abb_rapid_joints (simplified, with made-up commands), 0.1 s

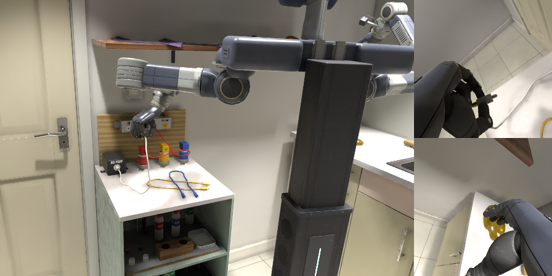R joints 92 100 -42 91 100 -100 7, 373 -438 538, 0 0 -100, 100 0 0, 96, tips 15 -12 123, 21 106 124, 4 106 125, -13 107 122, -28 104 102. L joints 70 91 -104 97 64 -103 131, 392 457 222, -5 -1 -100, 25 -97 0, 0, tips 18 -36 105, 19 -58 107, 6 -45 63, -10 -42 56, -22 -42 51. Torso joints 711. Base. Camera -857 519 640, 92 -24 -31, -23 -97 6
T_ROB_R: MoveAbsJ [92.5,100.5,-42.1,90.5,100.1,-100.0,6.7], v10, fine, tool0;
T_ROB_R: g_MoveTo 96.0;
T_ROB_R: Set_thumb [15.0,-12.0,123.1];
T_ROB_R: Set_index [21.1,105.6,124.2];
T_ROB_R: Set_middle [3.9,106.3,125.3];
T_ROB_R: Set_ring [-12.5,106.7,121.6];
T_ROB_R: Set_little [-28.1,104.4,102.2];
T_ROB_L: MoveAbsJ [69.7,91.4,-104.2,97.2,64.0,-102.7,130.9], v10, fine, tool0;
T_ROB_L: g_MoveTo 0.1;
T_ROB_L: Set_thumb [17.5,-36.2,105.5];
T_ROB_L: Set_index [18.5,-57.6,107.4];
T_ROB_L: Set_middle [6.5,-45.0,62.5];
T_ROB_L: Set_ring [-10.1,-42.2,56.0];
T_ROB_L: Set_little [-21.9,-41.8,51.0];
Set_torso [711.2];
Set_base [0.0,0.0,0.0];

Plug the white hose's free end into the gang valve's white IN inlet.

T_ROB_R: MoveAbsJ [92.6,100.5,-42.0,90.5,100.2,-100.1,6.7], v10, fine, tool0;
T_ROB_L: MoveAbsJ [69.6,91.7,-104.4,97.2,64.3,-102.7,131.0], v20, fine, tool0;
T_ROB_L: g_MoveTo 0.0;
T_ROB_L: Set_thumb [18.8,-46.7,99.9];
T_ROB_L: Set_index [20.6,-46.1,101.0];
T_ROB_L: Set_ring [-10.5,-41.7,56.5];
T_ROB_L: Set_little [-21.2,-40.9,51.7];
